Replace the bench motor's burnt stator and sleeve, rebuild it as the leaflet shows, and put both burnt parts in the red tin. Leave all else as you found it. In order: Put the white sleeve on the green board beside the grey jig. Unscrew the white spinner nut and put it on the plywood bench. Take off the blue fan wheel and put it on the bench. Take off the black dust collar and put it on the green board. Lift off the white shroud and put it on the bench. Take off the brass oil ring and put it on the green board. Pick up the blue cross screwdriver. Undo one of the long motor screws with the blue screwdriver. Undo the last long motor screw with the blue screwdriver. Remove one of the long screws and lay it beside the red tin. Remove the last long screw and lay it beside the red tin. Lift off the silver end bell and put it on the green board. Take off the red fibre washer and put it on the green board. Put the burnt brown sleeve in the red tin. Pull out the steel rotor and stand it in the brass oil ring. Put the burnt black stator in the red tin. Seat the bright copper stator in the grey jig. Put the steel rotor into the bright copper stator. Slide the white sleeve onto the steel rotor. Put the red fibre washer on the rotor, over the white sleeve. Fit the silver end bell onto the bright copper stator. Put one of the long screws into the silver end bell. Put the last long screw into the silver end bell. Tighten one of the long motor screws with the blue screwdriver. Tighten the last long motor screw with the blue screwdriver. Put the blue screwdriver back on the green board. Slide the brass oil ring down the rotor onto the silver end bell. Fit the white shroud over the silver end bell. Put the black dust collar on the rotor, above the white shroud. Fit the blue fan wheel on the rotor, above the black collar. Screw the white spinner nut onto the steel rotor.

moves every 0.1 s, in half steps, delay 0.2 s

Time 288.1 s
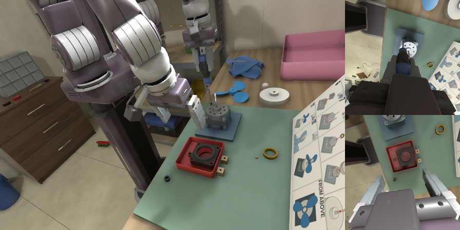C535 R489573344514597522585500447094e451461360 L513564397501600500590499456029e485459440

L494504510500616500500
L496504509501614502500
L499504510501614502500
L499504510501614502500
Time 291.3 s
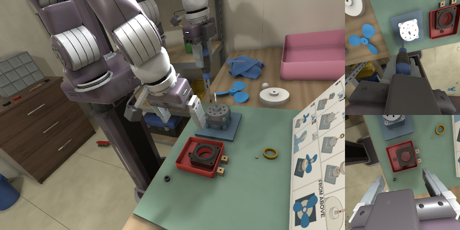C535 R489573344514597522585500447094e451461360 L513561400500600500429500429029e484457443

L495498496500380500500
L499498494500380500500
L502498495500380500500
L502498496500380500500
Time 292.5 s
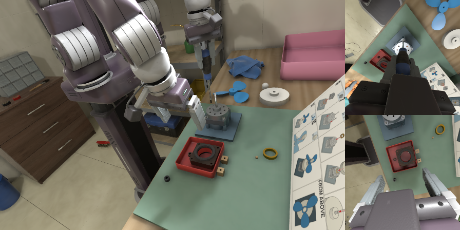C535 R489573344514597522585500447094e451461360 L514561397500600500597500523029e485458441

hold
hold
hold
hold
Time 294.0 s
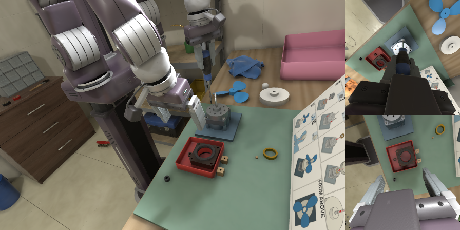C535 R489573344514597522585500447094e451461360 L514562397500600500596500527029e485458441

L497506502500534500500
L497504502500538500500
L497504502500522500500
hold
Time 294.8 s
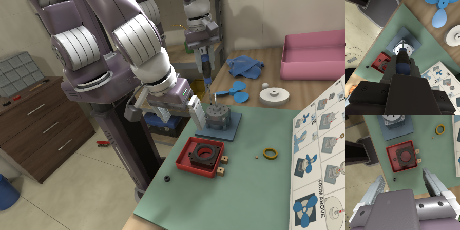C535 R489573344514597522585500447094e451461360 L513565397500600500600500507029e486459439

L491504505500616500500
L492504507501618502500
L493504508501618502500
L494504510501618502500
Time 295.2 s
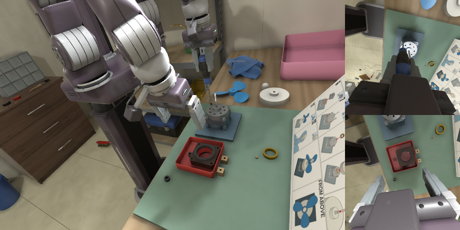C535 R489573344514597522585500447094e451461360 L512565397501600500584499446029e485459440

L494504510501618502500
L497504511501616502500
L497504511501618502500
L500504512501618502500
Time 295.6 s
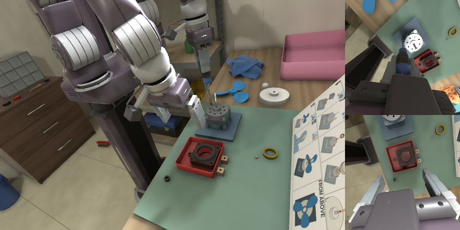C535 R489573344514597522585500447094e451461360 L511565399501600500515499401029e485458441

L501504511501616502500
L502504508503618501500
L502504508503616501500
L504504507503616501500e503508501
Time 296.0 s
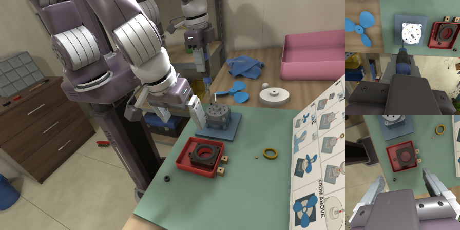C535 R489573344514597522585500447094e451461360 L512565400501600499435499424029e485458442

Re504496495 L503504505503618501500e503510501
L505504504502618499500
L504504502500618500500
L505504502501618502500
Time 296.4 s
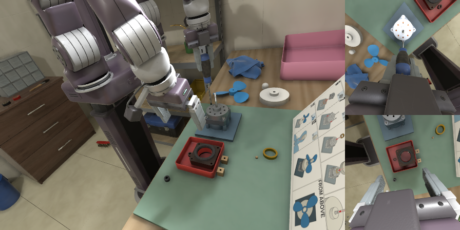C535 R489572344514597522585500447094e451461360 L513565400501600499400501498029e485458442

L504504500503618501500
L502504499502618499500
L501504497500616500500
L501500497500606500500
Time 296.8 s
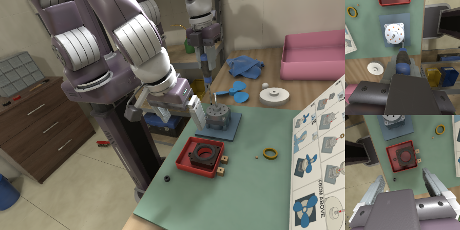C535 R489573344514597522585500447094e452461360 L515565400500600500442500581029e486459441

L500486500500564500500
L497472502500510500500
L496474505500450500500
L496488509500404500500
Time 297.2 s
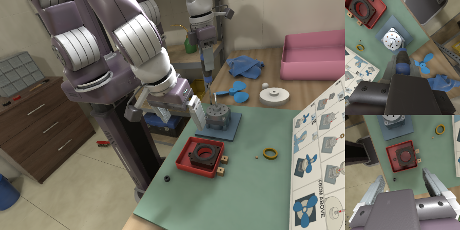C535 R489573344514597522585500447094e452461360 L515562399500600500484500599029e486458442

L496496509500384500500
L495498507500380500500
L494498506501380502500
L491498505501382502500
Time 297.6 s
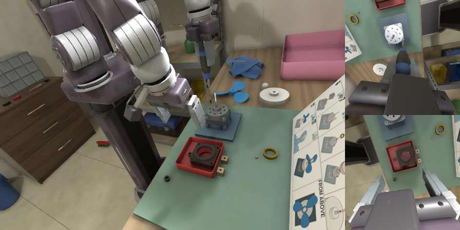C535 R489573344514597522585500447094e452461360 L515561400500600500426500568029e485457443

L491498505500380500500
L492498502500380500500
L491500500500380500500
L492500498500380500500
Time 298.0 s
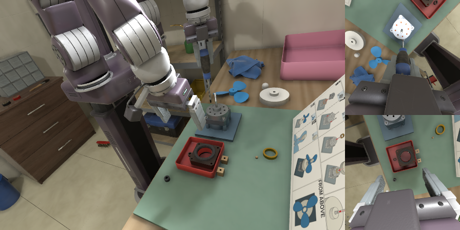C535 R489573344514597522585500447094e452461360 L513561401500600500401500487029e484457444

L494498497500380500500
L494496497498380501500
L495498496498382501500
L497498495500382500500
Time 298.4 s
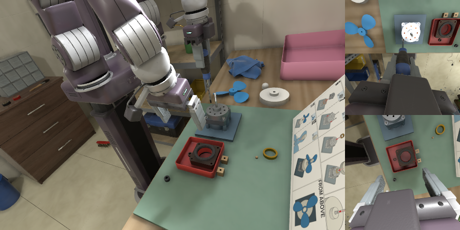C535 R489573344514597522585500447094e452461360 L512561400500600500447500415029e484457443

L500498496500380500500
L500498496499380498500
L502498496499380498500
L502498496500380500500
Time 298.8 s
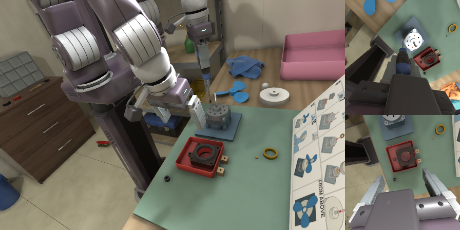C535 R489573344514597522585500447094e452461360 L512561398500600500542500409029e484457442

L505498497500380500500
L506498499500380500500
L505498502499380498500
L505498502499388498500
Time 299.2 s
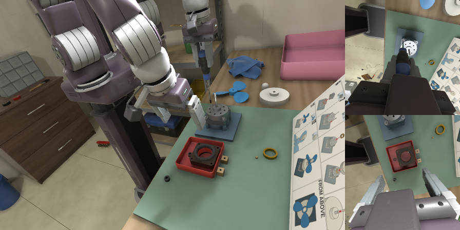C535 R489573344514597522585500447094e452461360 L513561397500600500593500463029e485457441

L502498503500430500500
L499498503500474500500
hold
hold
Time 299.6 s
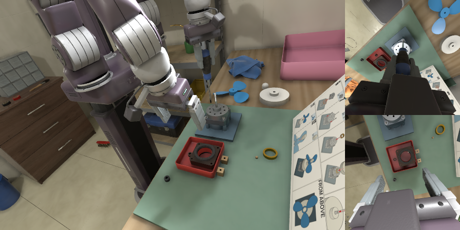C535 R489573344514597522585500447094e452461360 L514561397500600500596500526029e485458441

L499516503500500500500
L501530502500502500500
L498524501500522500500
L498506501500540500500
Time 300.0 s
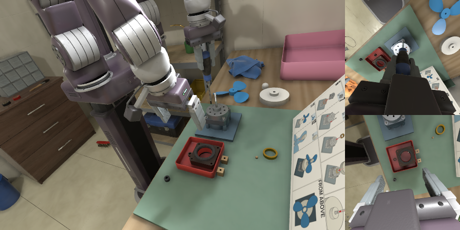C535 R489573344514597522585500447094e452461360 L514564397500600500596500526029e486459440

L497504502499532498500
hold
hold
hold
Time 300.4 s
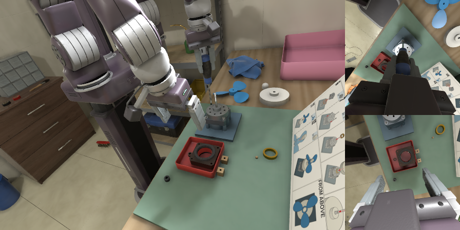C535 R489573344514597522585500447094e452461360 L514565397500600501600500507029e486459439

L498504504498548501500
L493504504498596501500
L491504505500616500500
L492504507500618500500
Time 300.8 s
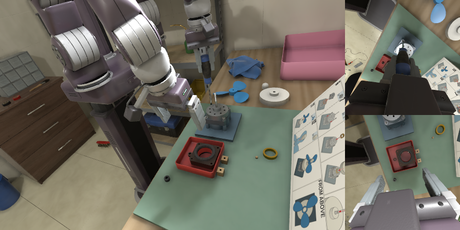C535 R489573344514597522585500447094e452461360 L513565397500600500599500485029e486459439

L493504508498618501500
L494504510500616500500
L496504509501616502500
L496504509501618502500
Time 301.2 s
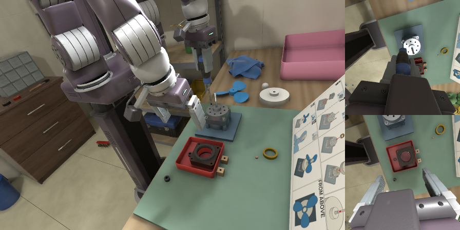C535 R489573344514597522585500447094e452461360 L512565398501600500554499416029e485459440

L499504510501618502500
L499504510501618502500
L501504511501618502500
L501504511501618502500
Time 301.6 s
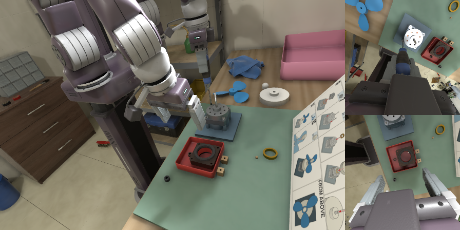C535 R489573344514597522585500447094e452461360 L512565399500600500473500404029e485458441

L502504508500616500500
L502504508502616499500
L503504505502618499500
L505504504503618501500
